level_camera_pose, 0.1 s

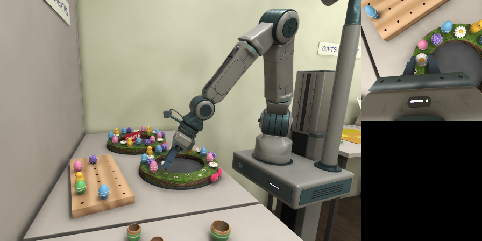R -40 281 680, -50 86 0, 0 0 100, 33. Base. Camera 358, 1 19 98, 100 -3 0
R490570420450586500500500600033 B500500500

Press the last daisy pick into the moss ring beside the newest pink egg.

R490572420450586500500500600020
